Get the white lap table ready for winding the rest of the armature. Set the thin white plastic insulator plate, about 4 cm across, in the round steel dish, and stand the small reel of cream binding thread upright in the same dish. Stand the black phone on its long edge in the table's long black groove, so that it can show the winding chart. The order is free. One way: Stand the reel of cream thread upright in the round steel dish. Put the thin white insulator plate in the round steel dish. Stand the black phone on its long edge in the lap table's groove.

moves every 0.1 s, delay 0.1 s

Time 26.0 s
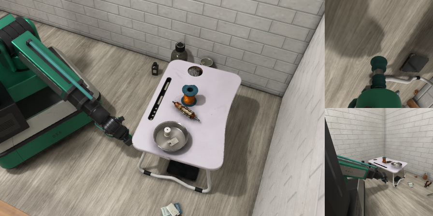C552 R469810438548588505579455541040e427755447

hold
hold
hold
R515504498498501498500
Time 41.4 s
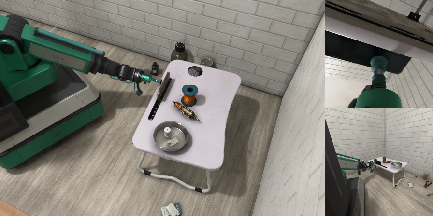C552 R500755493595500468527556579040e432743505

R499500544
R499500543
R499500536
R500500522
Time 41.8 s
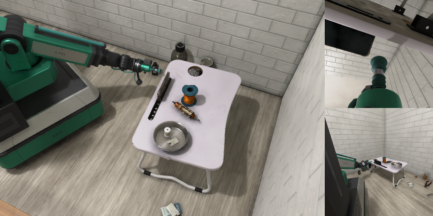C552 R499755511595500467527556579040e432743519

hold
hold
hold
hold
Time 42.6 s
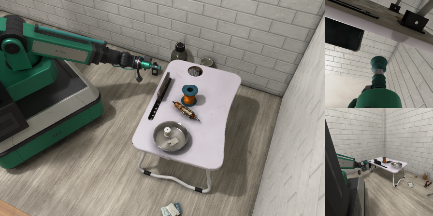C552 R499755514595500468527556579040e432743524

hold
hold
hold
hold
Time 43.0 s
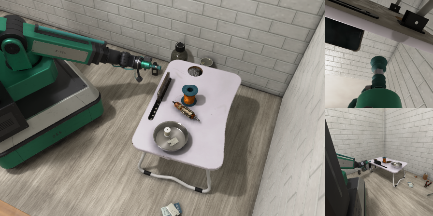C552 R499755514595500468527556579040e432743524

done
